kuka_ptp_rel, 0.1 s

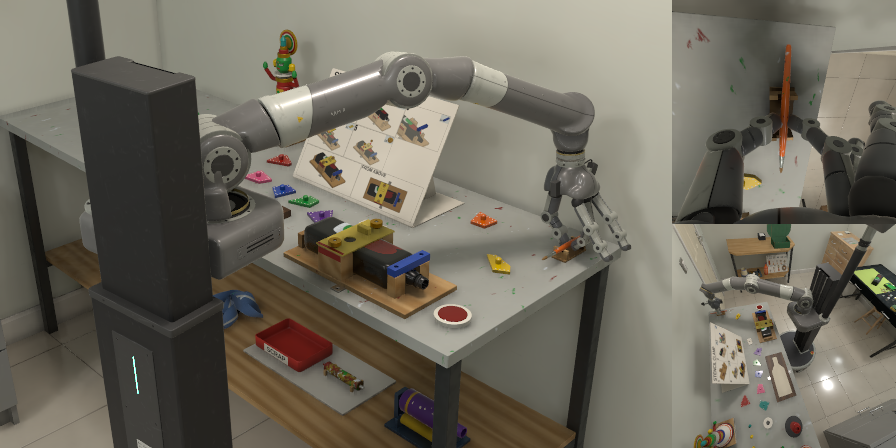R joints 26 71 -13 42 -14 76 43, 706 -419 37, -2 -12 -99, -12 -99 12, 5, tips 0 -15 175, 30 113 166, 0 13 178, -30 107 171. Torso joints 754. Base. Camera -966 -1134 950, 69 57 -45, 63 -78 -1

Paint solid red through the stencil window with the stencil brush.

PTP_REL {A1 0.18, A2 -1.58, A3 0.31, A4 1.64, A5 0.25, A6 -0.50, A7 -0.74}
GRIP(0.0)
SET_index({index_x 0.0, index_y -2.4, index_z 1.8})
SET_ring({ring_x 0.0, ring_y -1.3, ring_z 0.5})
